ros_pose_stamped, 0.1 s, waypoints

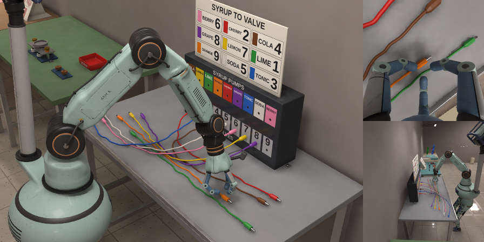R 410 -286 34, 1 -34 -94, -87 -46 16, 30, tips 0 -22 133, 20 11 133, -20 12 132. Base. Camera -477 -1204 1101, 52 68 -52, 79 -61 0
pose: {position: {x: 0.4102, y: -0.2863, z: 0.0338}, orientation: {x: 0.851, y: -0.496, z: 0.093, w: 0.148}}
gripper: {position: 0.0298}
thumb: {thumb_x: 0.0000, thumb_y: -0.0224, thumb_z: 0.1326}
index: {index_x: 0.0203, index_y: 0.0114, index_z: 0.1331}
middle: {middle_x: -0.0198, middle_y: 0.0116, middle_z: 0.1323}
base: {forward: 0.0000, left: 0.0000, turn_left: 0.000}

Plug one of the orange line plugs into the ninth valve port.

pose: {position: {x: 0.4112, y: -0.2896, z: 0.0239}, orientation: {x: 0.850, y: -0.495, z: 0.093, w: 0.152}}
gripper: {position: 0.0310}
index: {index_x: 0.0202, index_y: 0.0113, index_z: 0.1325}
middle: {middle_x: -0.0205, middle_y: 0.0114, middle_z: 0.1322}
base: {forward: 0.0004, left: 0.0002, turn_left: 0.000}
